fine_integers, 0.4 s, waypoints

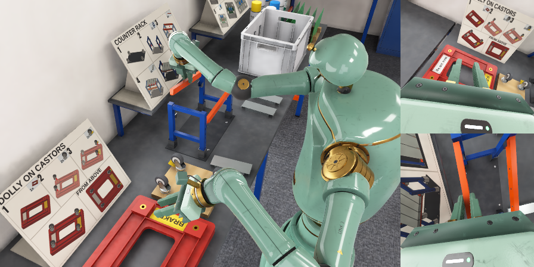R 612 -337 252, -8 -32 -94, -97 25 0, 13. L 537 376 306, 82 1 -58, 0 -100 -1, 26. Base. Camera 339 959 1074, 13 -75 -64, -98 -18 1
61184,-33650,25238,17569,-22591,2966,1341,53656,37577,30620,-27804,164,-14377,2641,0,0,0

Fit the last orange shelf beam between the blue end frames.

61116,-33867,23783,17581,-22586,2972,0,53640,37591,30617,-27797,164,-14385,2641,2,-2,-1
